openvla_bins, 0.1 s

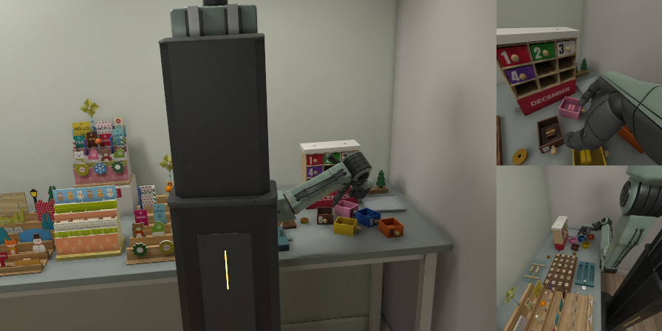R 332 109 1683, -30 68 67, 73 -29 62, 44, tips 20 13 149, 20 99 150, 8 53 89, -14 48 80. Base. Camera 781, -5 -94 -33

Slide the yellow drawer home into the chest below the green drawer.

131 133 123 127 114 126 96 128 128 128 128 128 128 128 128 128 128 128 128 128 128 128
